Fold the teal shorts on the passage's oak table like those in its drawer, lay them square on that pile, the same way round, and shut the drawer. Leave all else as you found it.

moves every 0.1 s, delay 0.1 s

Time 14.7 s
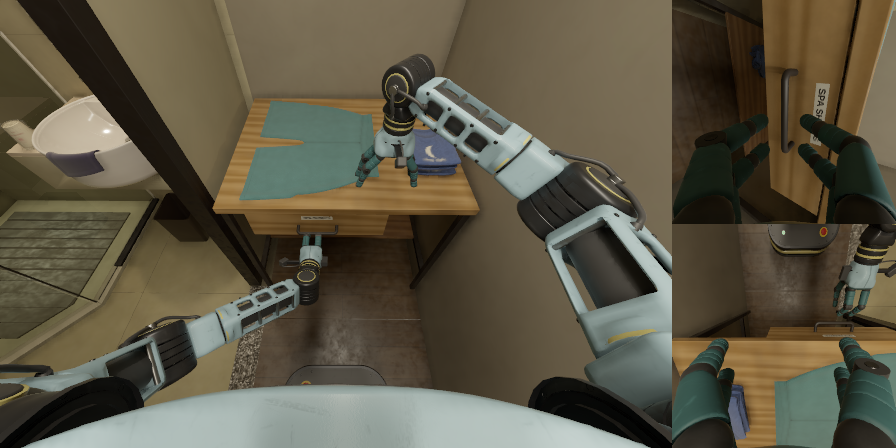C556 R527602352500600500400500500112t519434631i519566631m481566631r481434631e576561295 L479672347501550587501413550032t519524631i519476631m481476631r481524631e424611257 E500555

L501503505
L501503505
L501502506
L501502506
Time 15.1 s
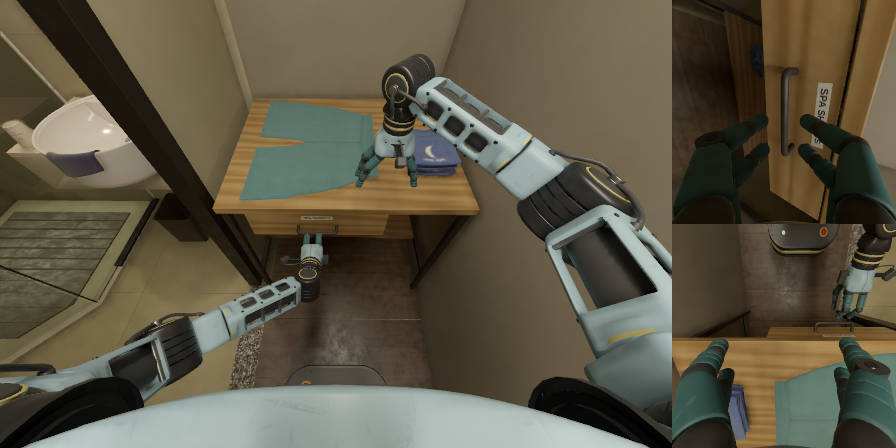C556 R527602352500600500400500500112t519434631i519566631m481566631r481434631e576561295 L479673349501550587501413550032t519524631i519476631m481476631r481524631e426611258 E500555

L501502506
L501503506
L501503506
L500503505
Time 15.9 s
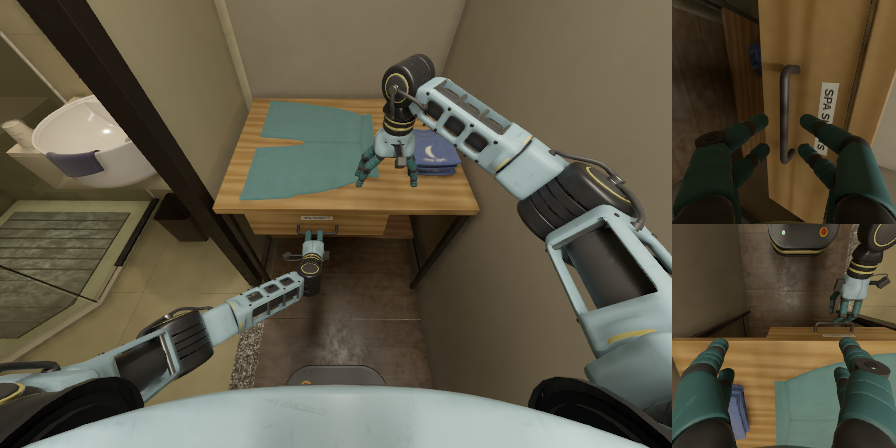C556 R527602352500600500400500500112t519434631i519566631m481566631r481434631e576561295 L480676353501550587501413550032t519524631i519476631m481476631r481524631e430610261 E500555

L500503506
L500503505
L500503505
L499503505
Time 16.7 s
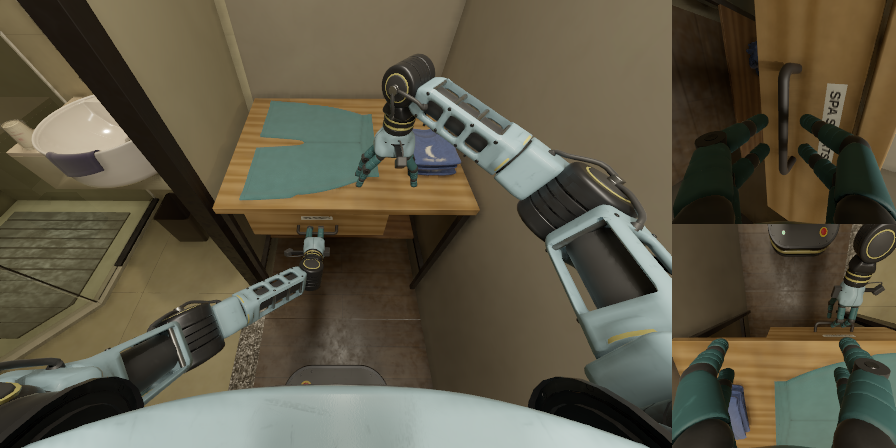C556 R527602352500600500400500500112t519434631i519566631m481566631r481434631e576561295 L480678358501550587501413550032t519524631i519476631m481476631r481524631e435609263 E500555

L500503505
L500502505
L500503505
L499503505
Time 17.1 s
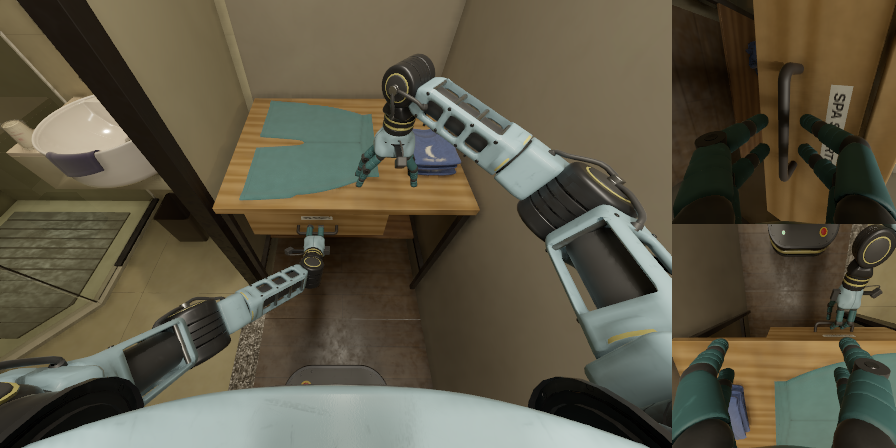C556 R527602352500600500400500500112t519434631i519566631m481566631r481434631e576561295 L480679360501550587501413550032t519524631i519476631m481476631r481524631e437608265 E500555

L500503505
L500503505
hold
L500500502
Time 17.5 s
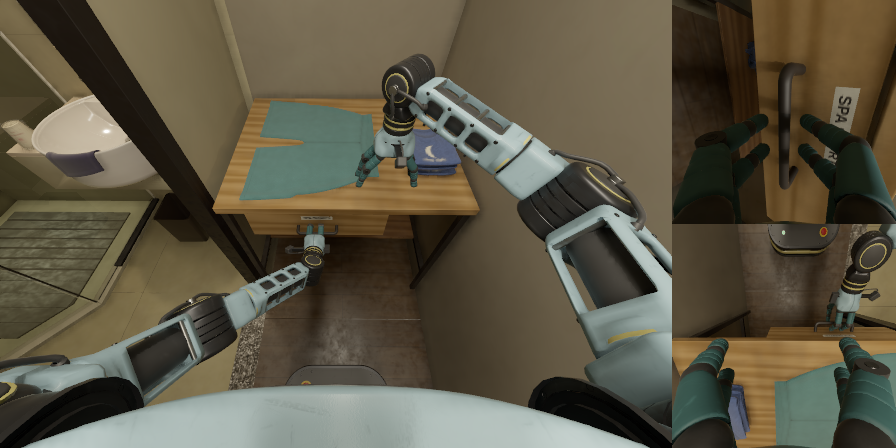C556 R527602352500600500400500500112t519434631i519566631m481566631r481434631e576561295 L480681362501550587501413550032t519524631i519476631m481476631r481524631e440607266 E500555

hold
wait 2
Lt500498500i500502500m500502500r500498500
L500500500t500491497i500513496m500513496r500487496
L500500500500500499500t500495500i500505500m500505500r500495500
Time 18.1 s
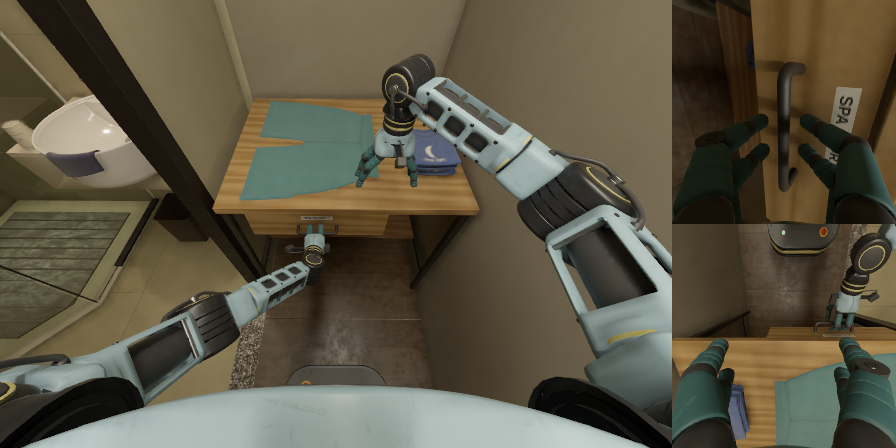C556 R527602352500600500400500500112t519434631i519566631m481566631r481434631e576561295 L480681362501550587501413550030t519523631i519477631m481477631r481523631e441607267 E500555

L500500501t500496500i500504500m500504500r500496500
Lt500498501i500502501m500502501r500498501
L500500500t500496501i500503501m500503501r500497501
Lt500497499i500505499m500505499r500495499
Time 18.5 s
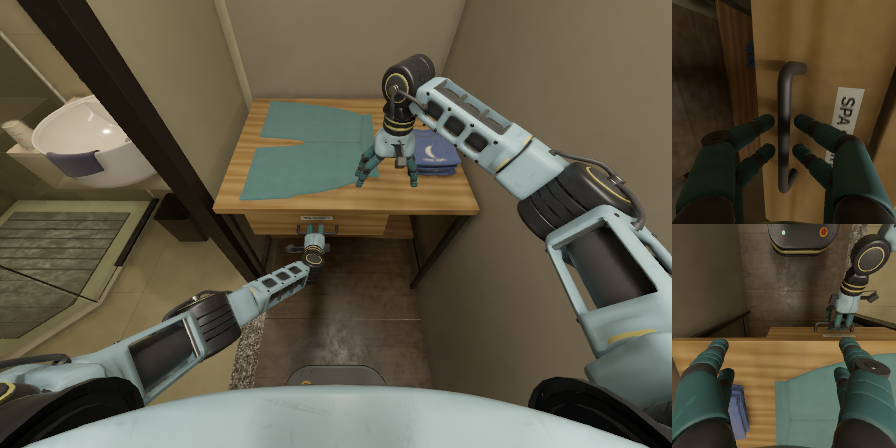C556 R527602352500600500400500500112t519434631i519566631m481566631r481434631e576561295 L480681363501550587500413550017t519517631i519484631m481484631r481516631e441607267 E500555

Lt500486494i500521491m500521491r500479491
Lt500493498i500509497m500509497r500491497
Lt500488495i500517492m500517492r500483492
L500498499t500483491i500525483m500526483r500473482
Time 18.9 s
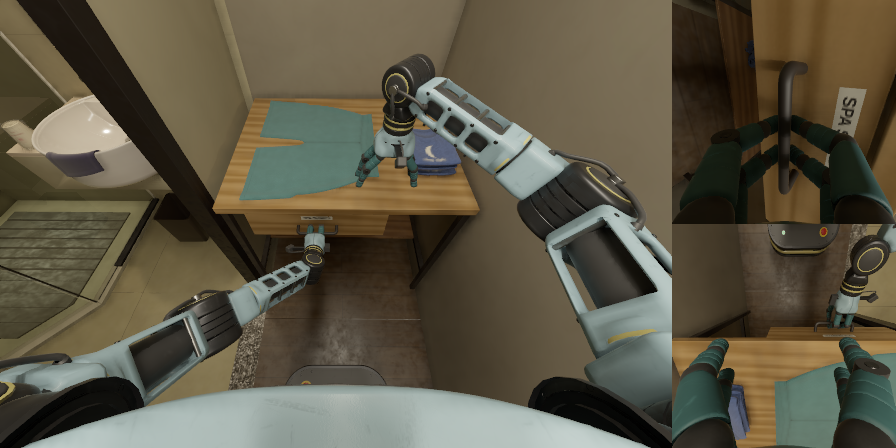C556 R527602352500600500400500500112t519434631i519566631m481566631r481434631e576561295 L480681363501550587500413550000t519508628i519493628m481493628r481508628e442606267 E500555

Lt500476484i500535471m500535471r500464470
Lt500479486i500532473r500468473
Lt500478485i500534471m500534471r500467472
Lt500506504i500497502m500498502r500504503
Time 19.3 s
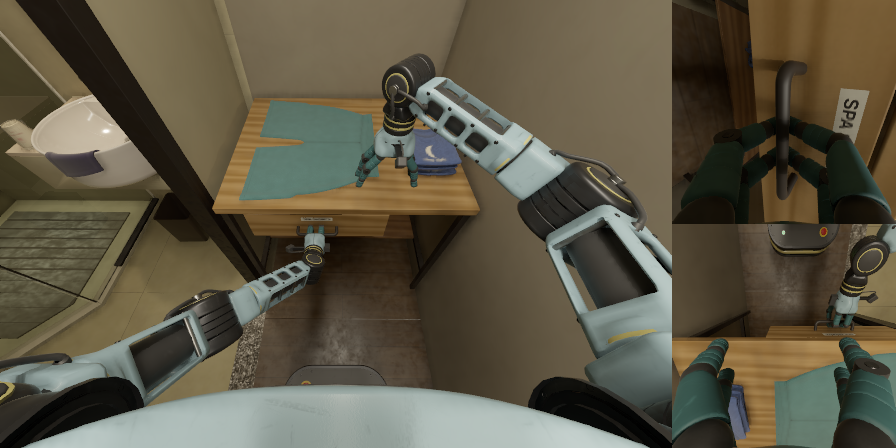C556 R527602352500600500400500500112t519434631i519566631m481566631r481434631e576561294 L480681363501550587500413550000t519503626i519496627m481496627r481503626e442606267 E500555

Lt500495498i500515492m500515492r500486493
Lt500484490i500530478m500531477r500472479
Lt500501503i500494503m500495502r500501503
Li500493503r500507504
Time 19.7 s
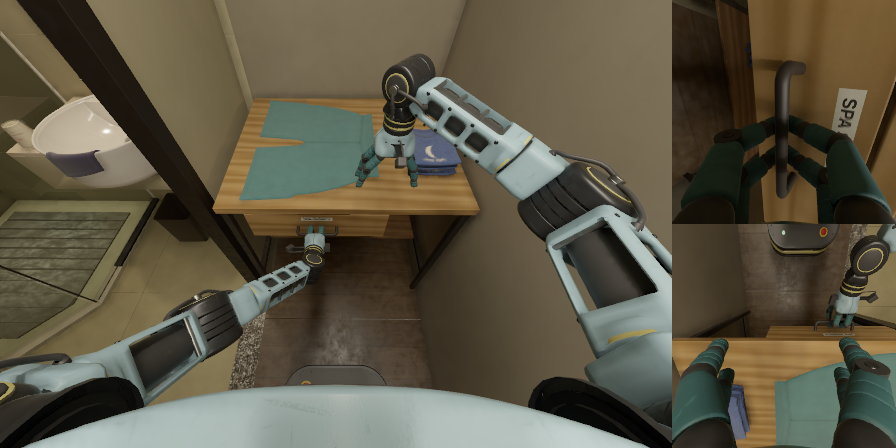C556 R527602352500600500400500500112t519434631i519566631m481566631r481434631e576561295 L480681363501550587500413550000t519505628i519494628m481494629r481503628e442606267 E500555

hold
L499499498t500498500i500500501m500501500r500501500
L499499497t500487493i500521490m500521490r500479489
L500499499t500477485i500537475m500536475r500464474
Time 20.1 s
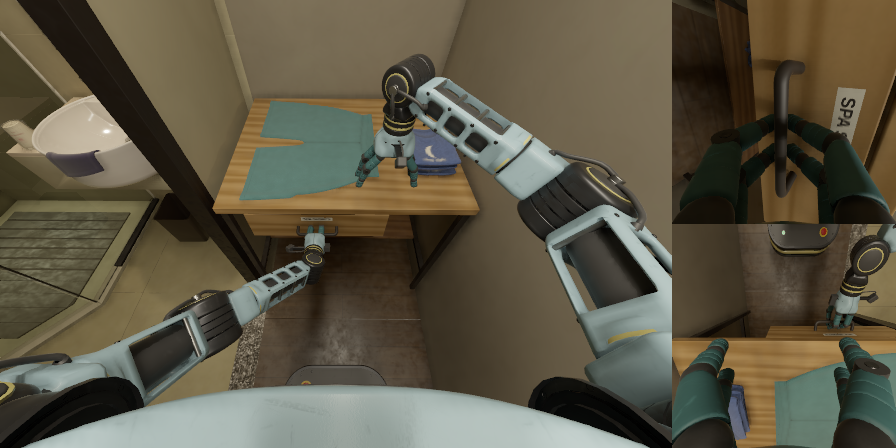C556 R527602352500600500400500500112t519434631i519566631m481566631r481434631e576561295 L480681363501550587500413550000t519504630i519492630m481493630r481505630e441607267 E500555

Lt500473479i500542464m500541465r500460464
Lt500475480i500538465m500538465r500463465
Lt500477482m500537466r500465466
Lt500479483i500537465
Lt500478483
L500498496i500538465
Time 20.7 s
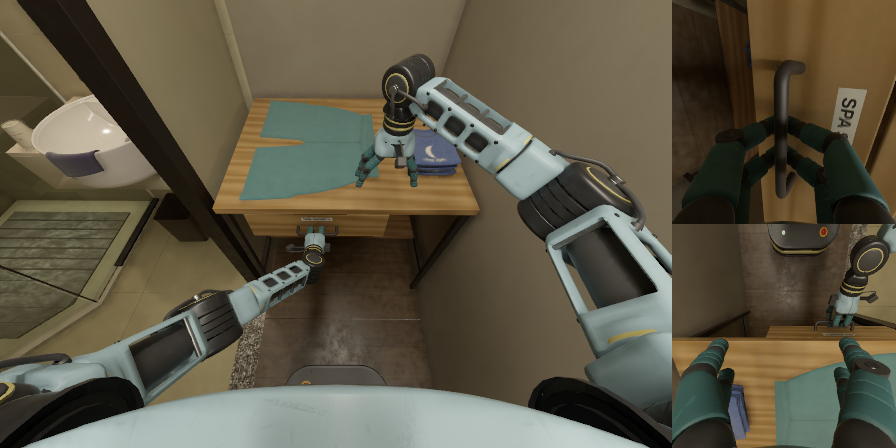C556 R527602352500600500400500500112t519434631i519566631m481566631r481434631e576561295 L480681363501550587500413550000t519502627i519494630m481494629r481501628e442606267 E500555

L500498494t500504502i500504498m500503498r500501500
L500498490t500493496i500522487m500521487r500483489
L499499487t500482488i500535472m500535472r500469474
L499499484t500476483i500539465m500539465r500463466
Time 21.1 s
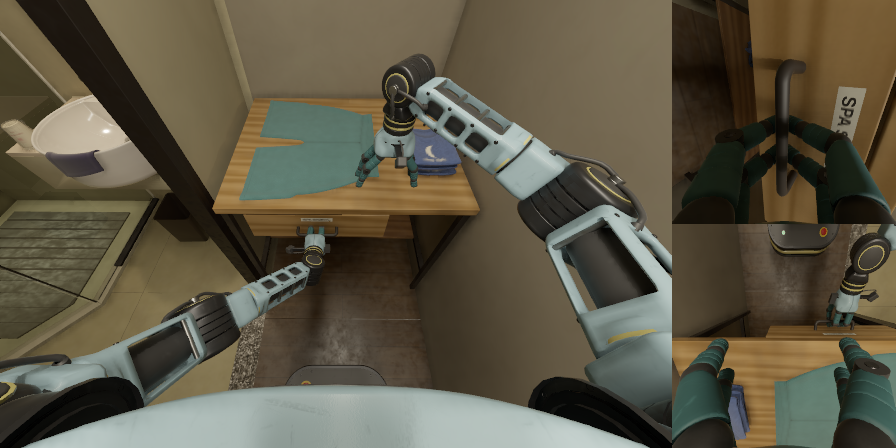C556 R527602352500600500400500500112t519434631i519566631m481566631r481434631e576561294 L480681361501550586500413550000t519504627i519495629m481495629r481503628e440607265 E500555

L499498482m500538466r500463467
L499498478
L499498476t500478485
L499498475i500539465
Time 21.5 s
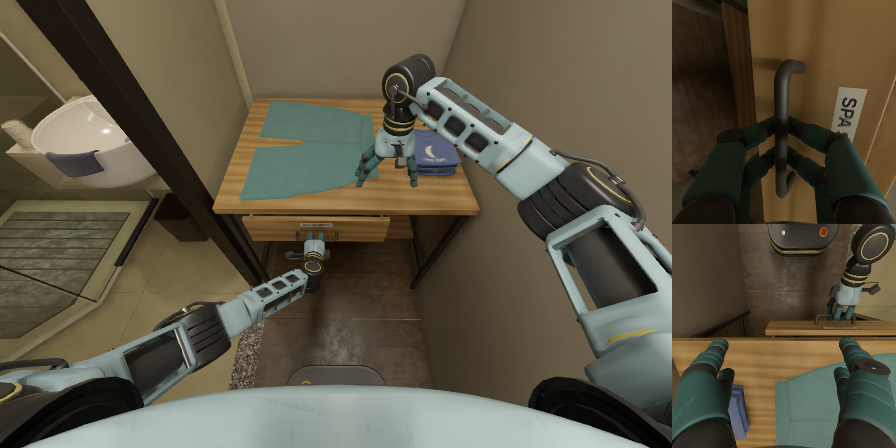C556 R527602352500600500400500500112t519434631i519566631m481566631r481434631e576561294 L480681355501550586500414550000t519503626i519495630m481495629r481501628e435610261 E500555

L499498474
L499498474
L499499474
L499499474i500540464r500465468
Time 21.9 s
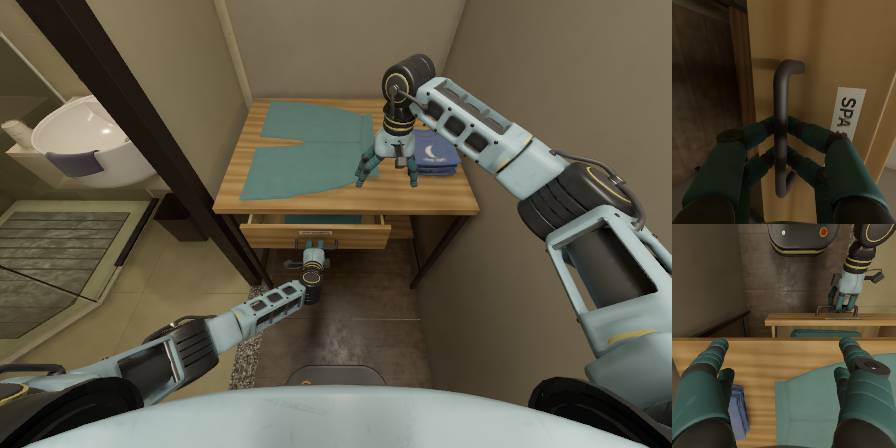C556 R527602352500600500400500500112t519434631i519566631m481566631r481434631e576561294 L480681347501550586500414550000t519503626i519494630m481494629r481501628e431612255 E500555

L499499474
L499499474
L499499474
L499499474
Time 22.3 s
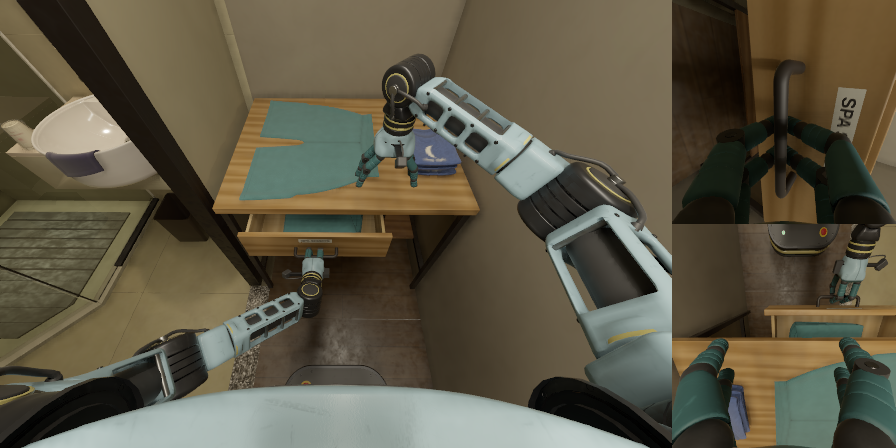C556 R527602352500600500400500500112t519434631i519566631m481566631r481434631e576561295 L480681339501550586500414550000t519503626i519494630m481494629r481501628e428614250 E500555

L499499474
L499499474
L499499474
L499499474
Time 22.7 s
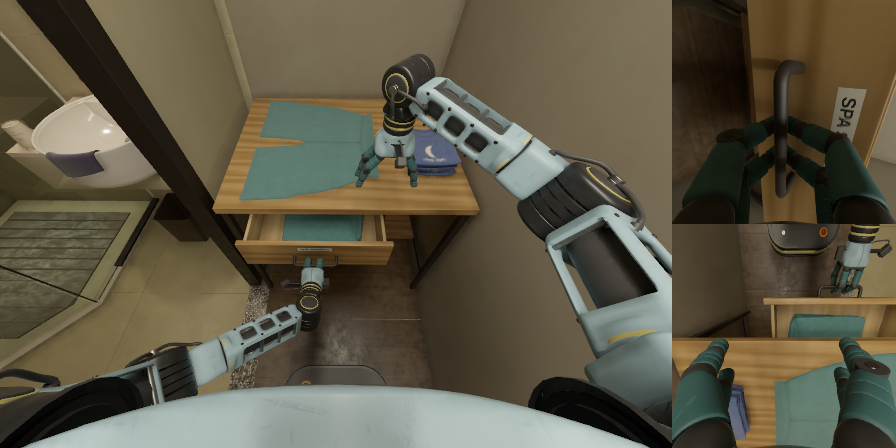C556 R527602352500600500400500500112t519434631i519566631m481566631r481434631e576561295 L480681331501550586500414550000t519503626i519494630m481494629r481501628e425614245 E500555

L499499474
L499499474
L499499474
L499499474m500539465
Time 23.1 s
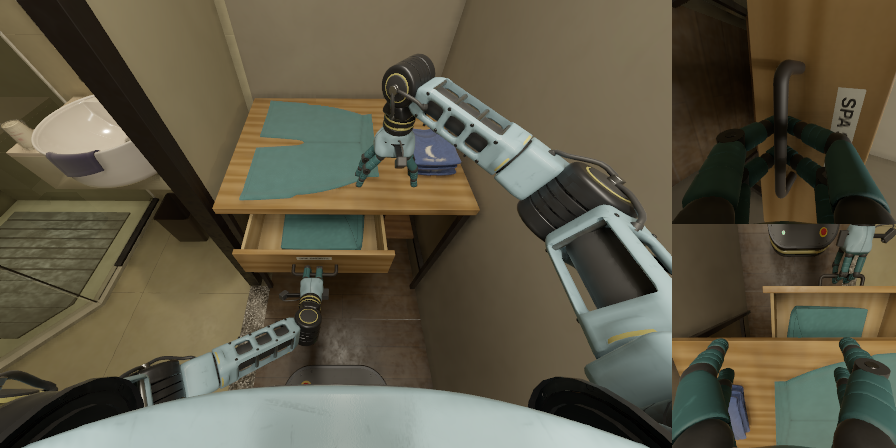C556 R527602352500600500400500500112t519434631i519566631m481566631r481434631e576561295 L479681323501550586500414550000t519503626i519494630m481494629r481501628e422615240 E500555

L499499474
L499499474
L499499474
L499499476
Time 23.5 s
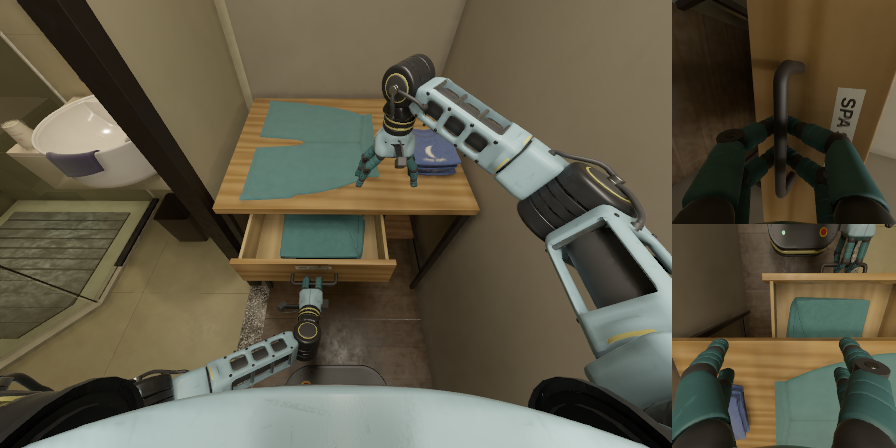C556 R527602352500600500400500500112t519434631i519566631m481566631r481434631e576561295 L479681315501550586500414550000t519503626i519494630m481494630r481501628e421615235 E500555

L499499478
L499499482
L499499485
hold
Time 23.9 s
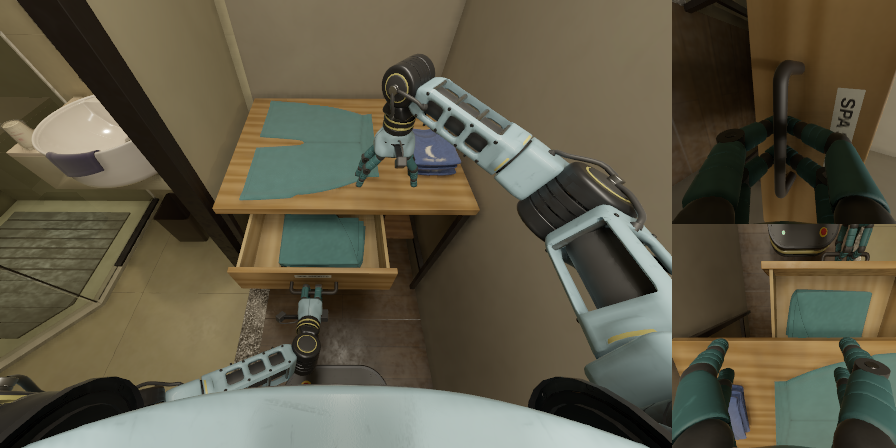C556 R527602352500600500400500500112t519434631i519566631m481566631r481434631e576561295 L479681309501550587500413550000t519502626i519494630m481493631r481501628e419615232 E500555

Lm500541463
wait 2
L499499498
L499499495
L499499493
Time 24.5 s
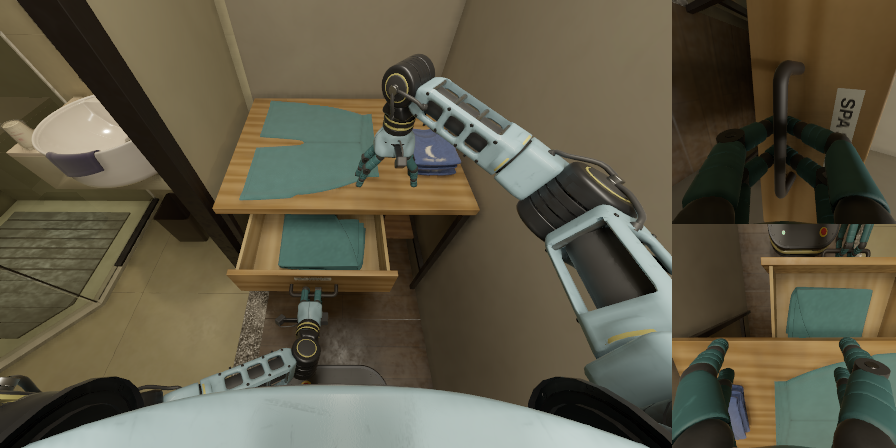C556 R527602352500600500400500500112t519434631i519566631m481566631r481434631e576561295 L479681308501550587500413550000t519502626i519494630m481493631r481501628e419615231 E500555

L499500491
L499499491
L499499491
L499499491
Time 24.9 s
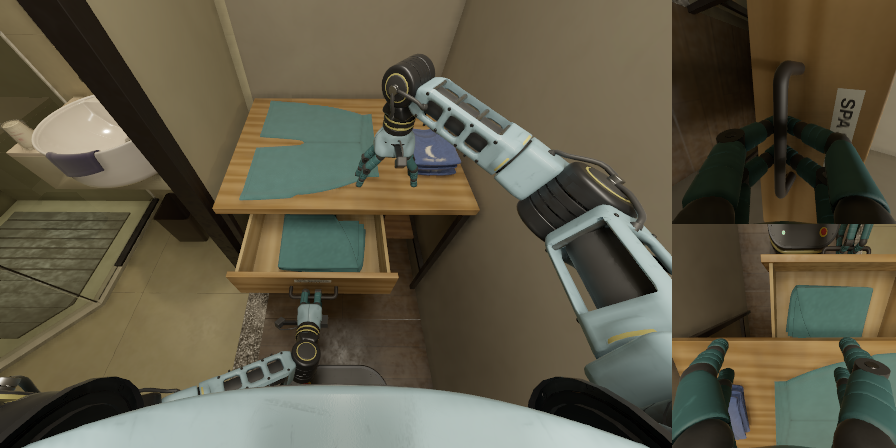C556 R527602352500600500400500500112t519434631i519566631m481566631r481434631e576561295 L479681306501550587500413550000t519502626i519494630m481493631r481501628e419614230 E500555

L499500491
L499500490
L499499490
L499499490
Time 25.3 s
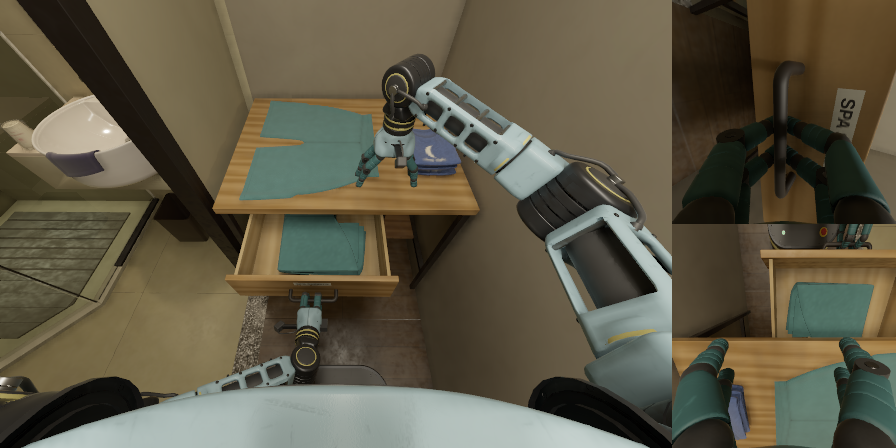C556 R527602352500600500400500500112t519434631i519566631m481566631r481434631e576561295 L479681303501550587500413550000t519502626i519494630m481493631r481501628e418614228 E500555

L499499491
L500500491
L500500491
L500499490
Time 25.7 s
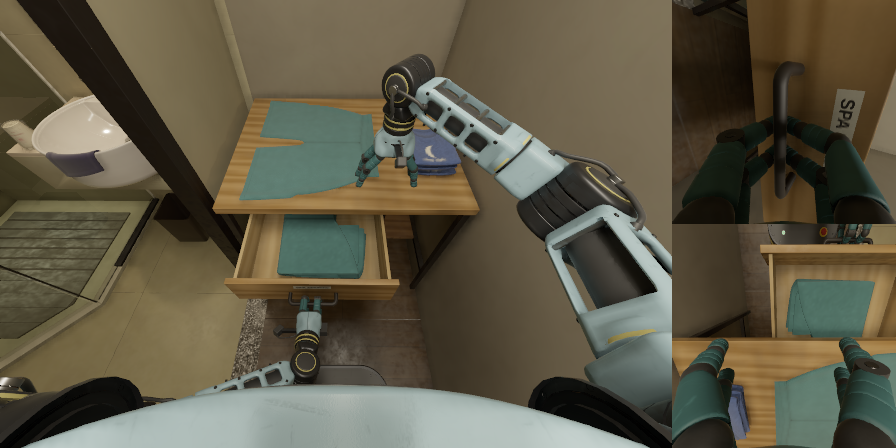C556 R527602352500600500400500500112t519434631i519566631m481566631r481434631e576561295 L479681301501550587500413550000t519502626i519494630m481493631r481501628e418614227 E500555

L499499490
L499499491
L499500491
L500500491
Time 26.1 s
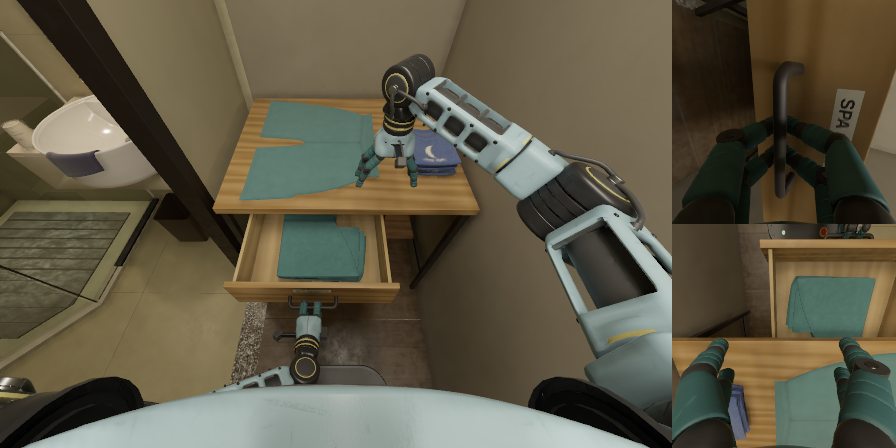C556 R527602352500600500400500500112t519434631i519566631m481566631r481434631e576561295 L479681298501550587500413550000t519502626i519494630m481493631r481501628e417614226 E500555

L500500490
L499499490
L499499491
L499500491
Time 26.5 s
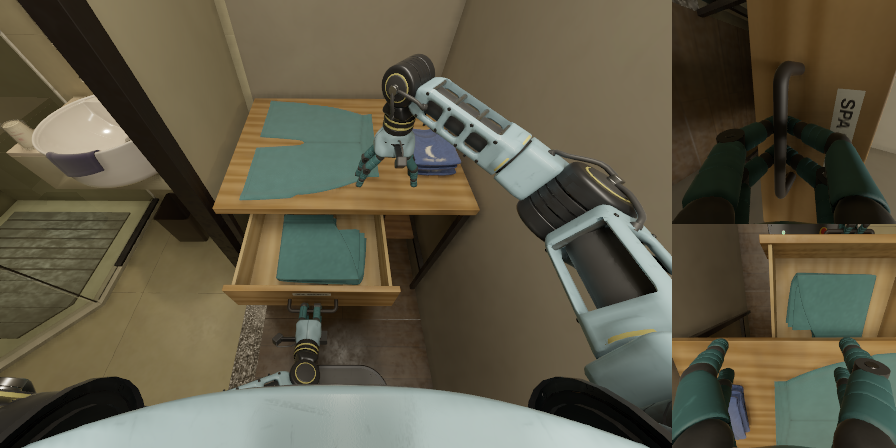C556 R527602352500600500400500500112t519434631i519566631m481566631r481434631e576561295 L479681296501550587500413550000t519502626i519494630m481493631r481501628e417614225 E500555

L499500491
L499500490
L499499490
L500499491
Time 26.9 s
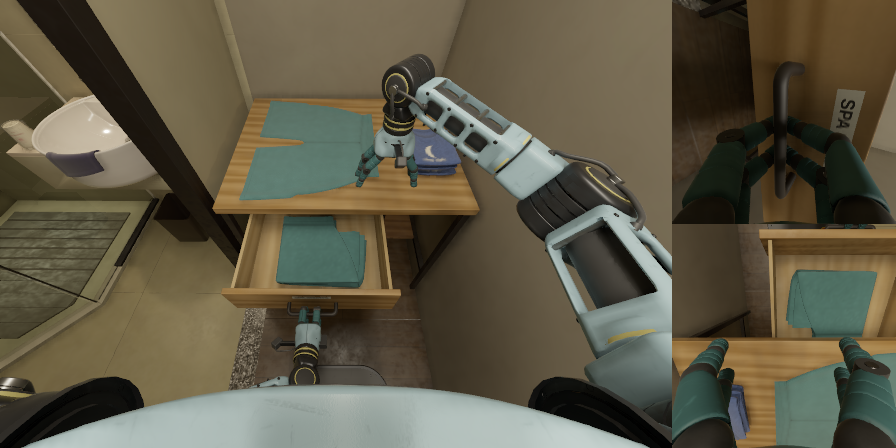C556 R527602352500600500400500500112t519434631i519566631m481566631r481434631e576561295 L479681293501550587500413550000t519502626i519494630m481493631r481501628e417613223 E500555

L500499491
L499500491
L499500490
L499500490
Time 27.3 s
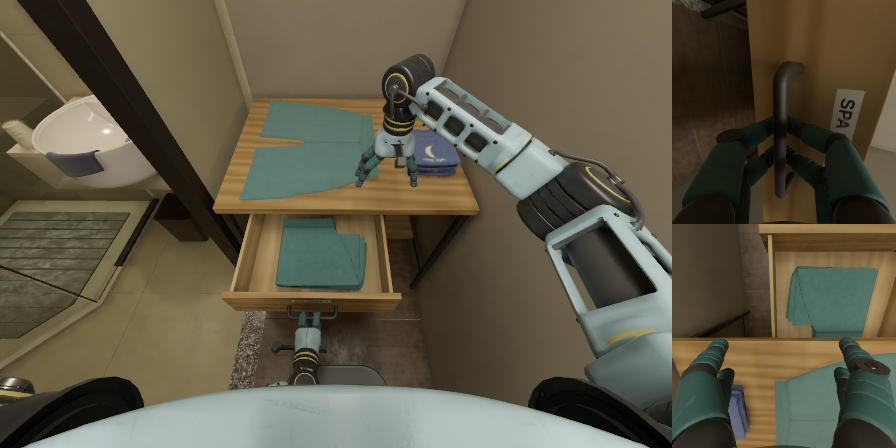C556 R527602352500600500400500500112t519434631i519566631m481566631r481434631e576561295 L479681291501550587500413550000t519502626i519494630m481493631r481501628e416613222 E500555

L500499490
L500499491
L500500491
L499500491
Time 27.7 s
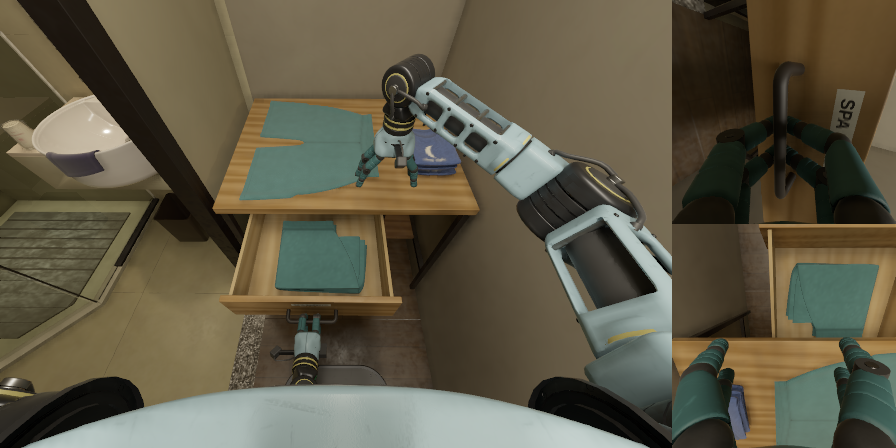C556 R527602352500600500400500500112t519434631i519566631m481566631r481434631e576561295 L479681288501550587500413550000t519502626i519494630m481493631r481501628e416613221 E500555

L499500490
L499499490
L499500490
L499500491
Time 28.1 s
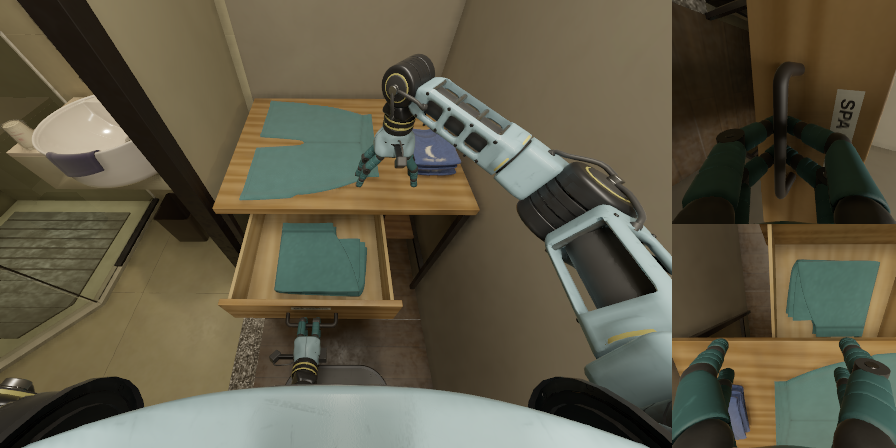C556 R527602352500600500400500500112t519434631i519566631m481566631r481434631e576561295 L479681286501550587500413550000t519502626i519494630m481493631r481501628e416613220 E500555

L499500491
L499499491
L500499491
L500500491
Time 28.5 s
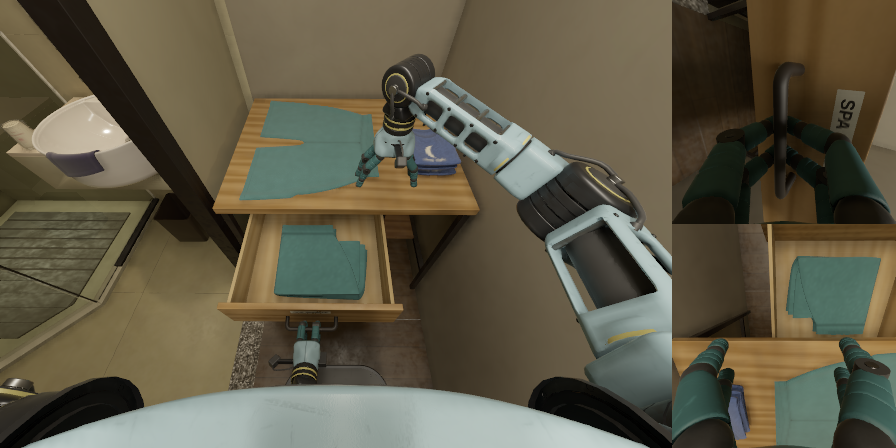C556 R527602352500600500400500500112t519434631i519566631m481566631r481434631e576561295 L479681283501550587500413550000t519502626i519494630m481493631r481501628e416612218 E500555

L500500490
L499500490
L499500490
L499500490
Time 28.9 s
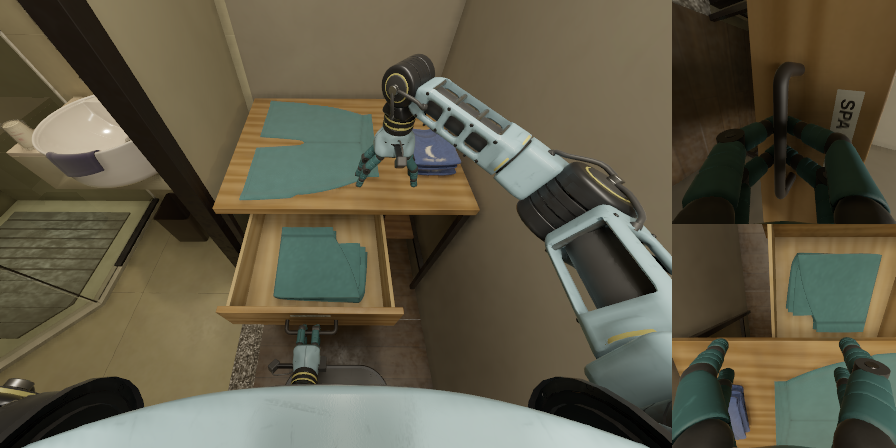C556 R527602352500600500400500500112t519434631i519566631m481566631r481434631e576561295 L479681281501550587500413550000t519502626i519494630m481493631r481501628e416612217 E500555

L500500490
L499500490
L499500491
L499500491
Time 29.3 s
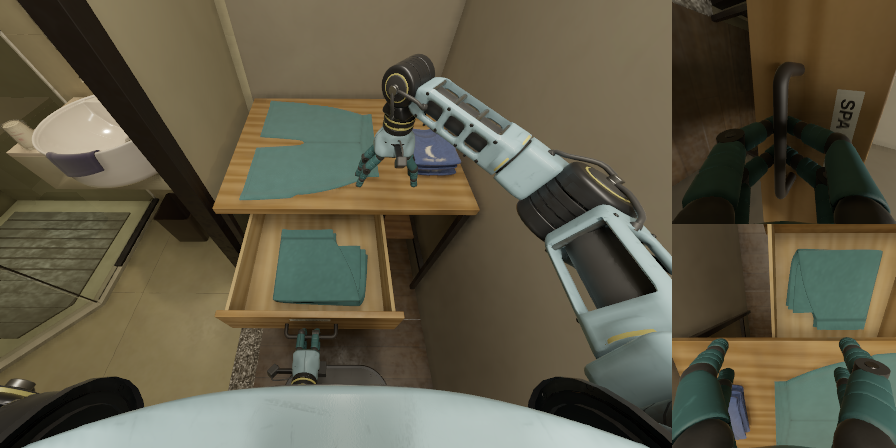C556 R527602352500600500400500500112t519434631i519566631m481566631r481434631e576561295 L479681278501550587500413550000t519502626i519494630m481493631r481501628e415612216 E500555

L499500491
L499500490
L499500490
L499500490
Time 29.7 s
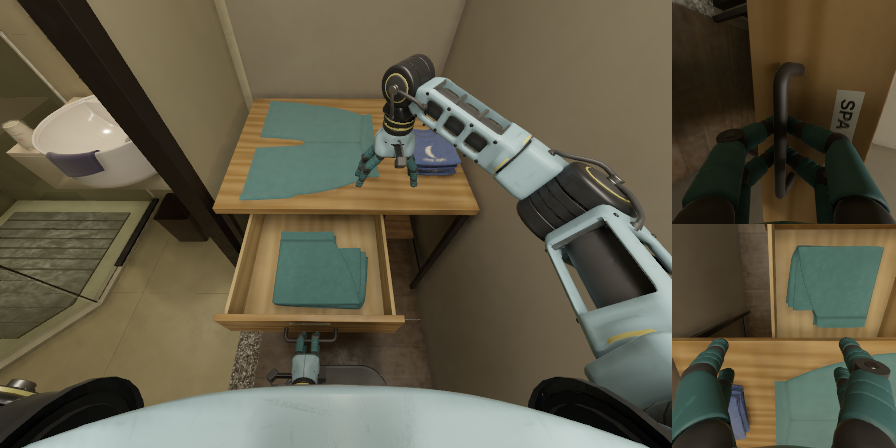C556 R527602352500600500400500500112t519434631i519566631m481566631r481434631e576561295 L479681276501550587500413550000t519502626i519494630m481493631r481501628e415611215 E500555

L499500491
L499500491
hold
hold
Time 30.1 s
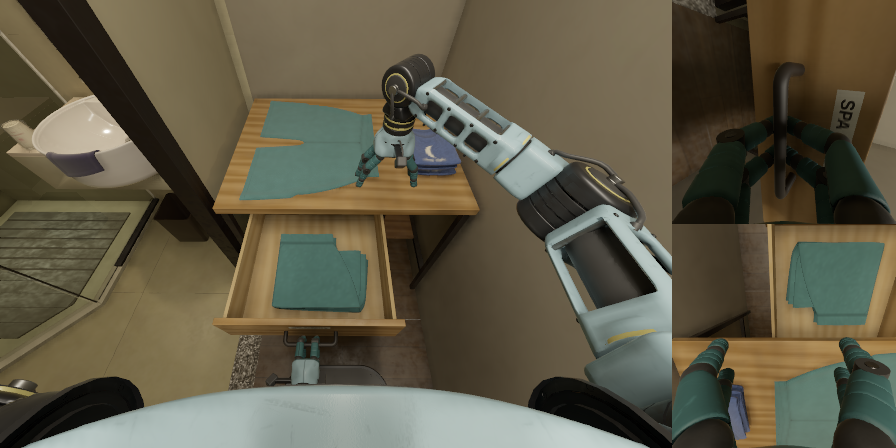C556 R527602352500600500400500500112t519434631i519566631m481566631r481434631e576561295 L479681274501550587500413550000t519502626i519494630m481493631r481501628e415611214 E500555

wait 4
L500500500
L500500501
L499499504
L499499506
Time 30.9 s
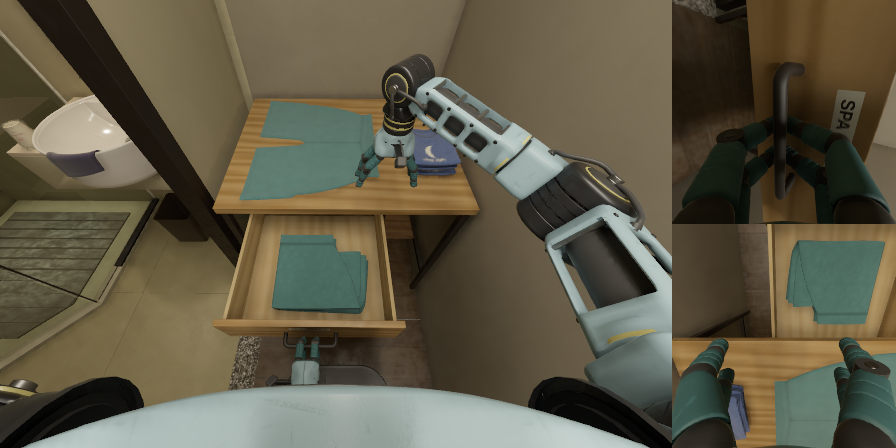C555 R527602352500600500400500500112t519434631i519566631m481566631r481434631e576561295 L479681274501550587500413550000t519502626i519494630m481493631r481501628e415611214 E500555

L500499508
L500500510
L500500499
hold
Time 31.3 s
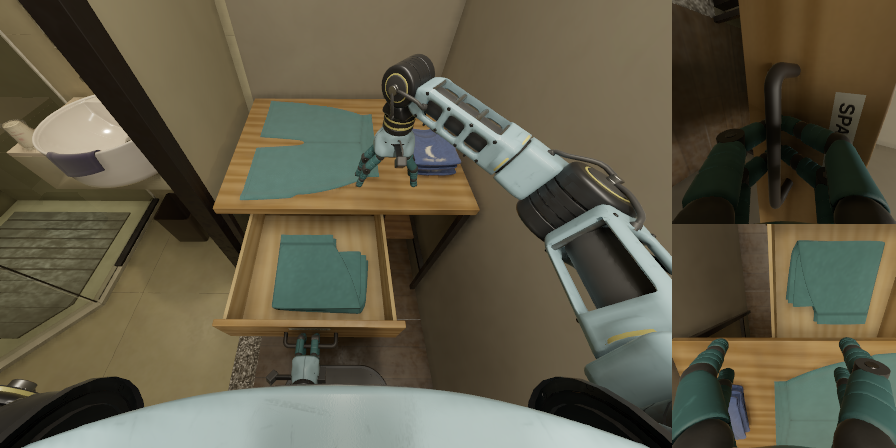C555 R527602353500600500400500500112t519434631i519566631m481566631r481434631e576561295 L478681276501550587500413550000t519502626i519494630m481493631r481501627e415611215 E500555

hold
hold
Lt500479485i500539464m500540463r500466468
Lt500480485i500538464r500467468
L500499499t500485489i500533471m500534471r500472475
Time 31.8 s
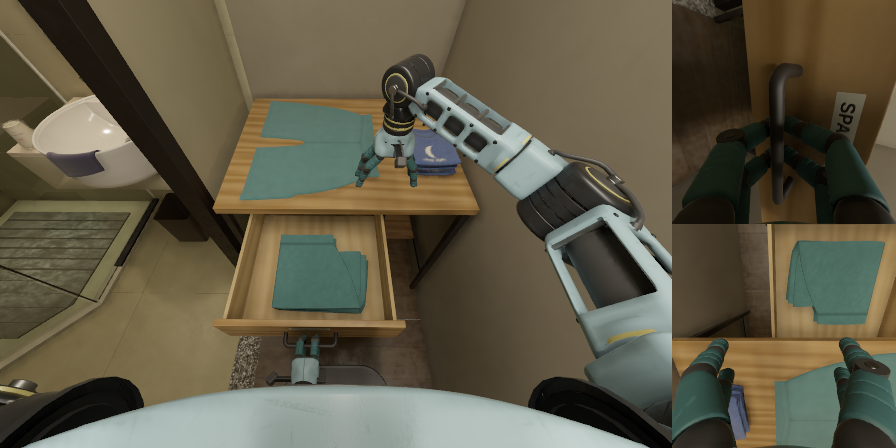C556 R527602352500600500400500500112t519434631i519566631m481566631r481434631e576561295 L478681275501550587500413550000t519502626i519494630m481492631r481501627e415611214 E500555

L500499500t500499498i500515489m500516488r500491492
L500499502t500513504i500493500m500495499r500512502
L500499503t500516505i500486503m500489502r500518504
L500499505t500513504i500485503
L500500508t500510504i500490502m500492502r500510503
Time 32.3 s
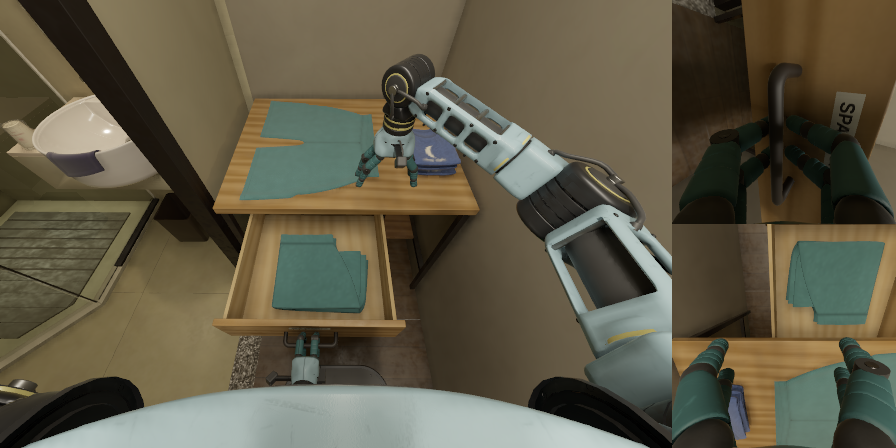C555 R527602353500600500400500500112t519434631i519566631m481566631r481434631e576561296 L478681276501550587500413550013t519514629i519484631m481485631r481513629e415611215 E500555

L500500511t500505501i500502499m500502499r500502500
L500500512t500494497i500519492m500517492r500487494
L500499514t500483491i500533482m500532482r500472484
L500499514t500474485i500540470m500539471r500462473
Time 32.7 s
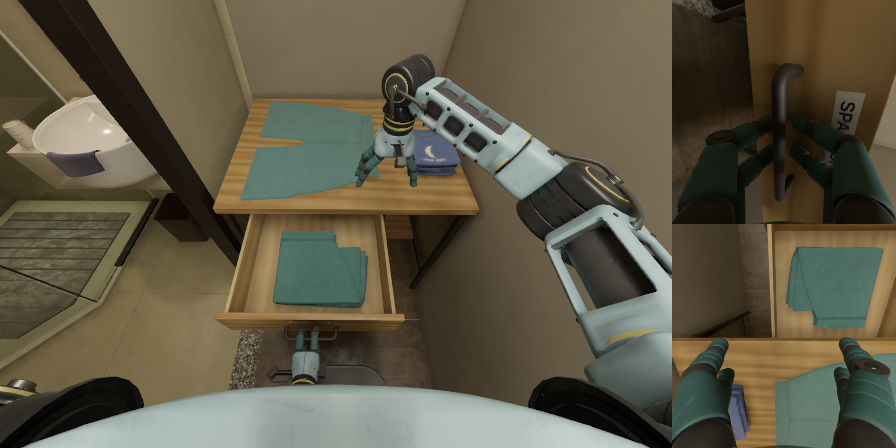C555 R527602353500600500400500500112t519434631i519566631m481566631r481434631e576561295 L478681279501550587500413550000t519509626i519496626m481495627r481506626e416612216 E500555

L500499516t500481490i500529478m500529478r500471480
L500498517t500487494i500524484m500525483r500477485
L501498519t500491497i500521488m500522487r500481489
L501498520t500493497i500518490m500519489r500483491
